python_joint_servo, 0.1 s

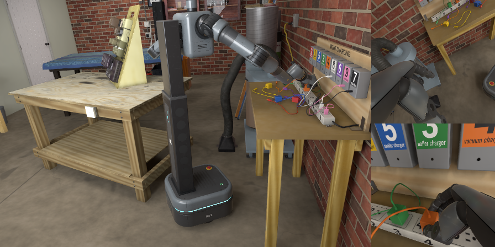R joints 35 49 -62 70 9 -15 119, 707 -247 930, 32 56 -76, 88 -48 2, 25, tips 18 26 123, 25 68 125, 6 68 125, -14 43 57. L joints -44 31 64 132 87 -102 -34, 178 521 1112, -20 -4 -98, -92 34 18, 71, tips 17 13 122, 29 -104 124, 6 -44 75, -13 -40 67. Torso joints 806. Base. Camera -521 -1597 1438, 26 88 -39, 95 -31 -8
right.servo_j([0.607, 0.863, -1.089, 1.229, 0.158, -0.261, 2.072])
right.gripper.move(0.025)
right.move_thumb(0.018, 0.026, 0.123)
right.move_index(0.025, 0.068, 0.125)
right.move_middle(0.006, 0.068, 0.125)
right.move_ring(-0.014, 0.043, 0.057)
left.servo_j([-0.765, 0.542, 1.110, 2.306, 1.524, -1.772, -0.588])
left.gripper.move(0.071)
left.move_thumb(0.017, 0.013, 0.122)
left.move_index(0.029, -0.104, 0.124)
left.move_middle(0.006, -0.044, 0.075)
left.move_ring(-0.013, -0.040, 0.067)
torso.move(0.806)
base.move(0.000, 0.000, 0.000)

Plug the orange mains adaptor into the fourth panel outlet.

right.servo_j([0.615, 0.864, -1.104, 1.231, 0.176, -0.270, 2.068])
right.gripper.move(0.010)
right.move_thumb(0.021, 0.061, 0.109)
right.move_index(0.024, 0.048, 0.119)
right.move_middle(0.006, 0.049, 0.117)
right.move_ring(-0.013, 0.043, 0.057)
left.servo_j([-0.763, 0.547, 1.107, 2.306, 1.523, -1.772, -0.582])
left.move_index(0.029, -0.106, 0.124)
left.move_middle(0.006, -0.043, 0.075)
